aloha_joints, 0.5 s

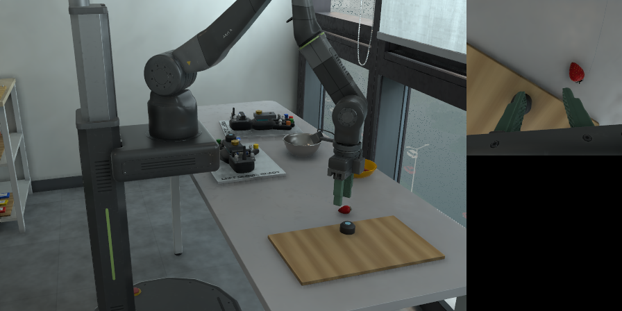R joints 37 59 85 1 37 13, 433 -362 78, 0 1 -100, 78 63 1, 48. Torso joints 525. Base. Camera -165 -1411 637, 26 90 -35, 96 -28 0
[0.646, 1.024, 1.480, 0.011, 0.643, 0.234, 0.44, 0.525, 0.000, 0.000, 0.000]

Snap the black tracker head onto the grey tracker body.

[0.742, 1.100, 1.355, -0.002, 0.692, 0.086, 0.44, 0.525, 0.000, 0.000, 0.000]
